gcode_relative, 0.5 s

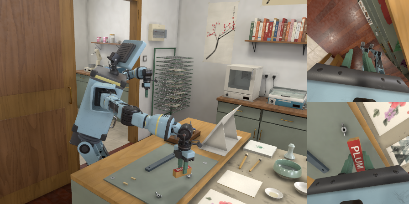R 471 -690 94, -1 -1 -100, 43 -90 0, 28. L 342 307 240, 0 0 -100, 1 -100 0, 30. Base. Camera 196 -1764 742, 10 96 -26, 100 -9 4

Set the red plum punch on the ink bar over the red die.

T1 G91 G1 X22.8 Y121.0 Z21.1 A-1.3 B-0.6 C24.2 S20.6
